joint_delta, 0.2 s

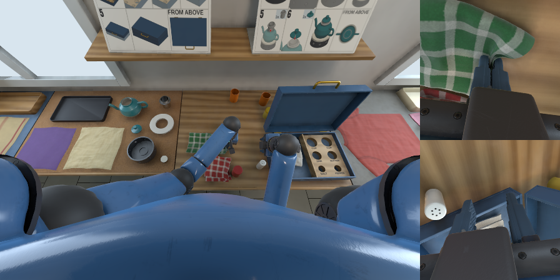R joints 11 -14 136 4 -98 -99, 405 -259 132, 42 0 -91, 91 0 42, 44. L joints -40 22 76 -1 -98 34, 456 -90 13, 1 2 -100, -9 -100 -2, 6. Torso joints 692. Base. Head 0 63. Camera 92 0 798, 46 0 -89, 0 -100 0

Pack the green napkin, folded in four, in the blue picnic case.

R499502499500499501500 L501499496498499499501 B500500500
